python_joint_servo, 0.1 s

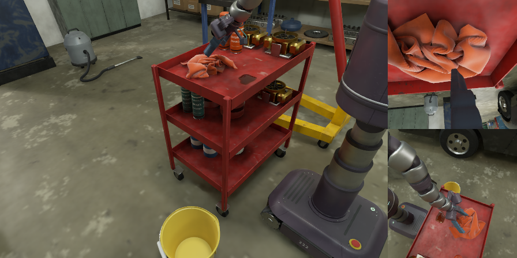R joints 1 20 -24 26 3 -9 34, 679 165 909, 62 13 -78, -20 98 0, 106. Torso joints 350. Camera -52 928 1326, 58 -51 -64, -70 -72 -7
arm.servo_j([0.024, 0.355, -0.415, 0.450, 0.057, -0.149, 0.592])
arm.gripper.move(0.106)
torso.move(0.350)

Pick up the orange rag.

arm.servo_j([0.113, 0.380, -0.466, 0.421, 0.154, -0.140, 0.511])
